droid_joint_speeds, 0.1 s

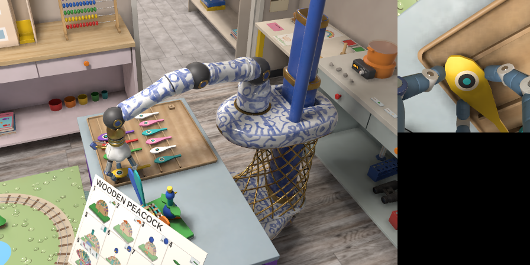R joints -22 67 -20 44 20 71 159, 678 169 36, 0 0 -100, -87 -49 0, 49, tips 0 -32 147, 30 18 146, -27 15 146. Torso joints 481. Base. Camera 835 1339 1140, -29 -73 -62, -94 35 2

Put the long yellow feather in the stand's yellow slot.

[0.00, -0.10, -0.01, 0.01, -0.01, 0.09, -0.01, 0.76, 0.000, 0.000, 0.000, 0.000, 0.000, 0.000, 0.000, 0.000, 0.000, 0.000, 0.000, 0.000, 0.00]
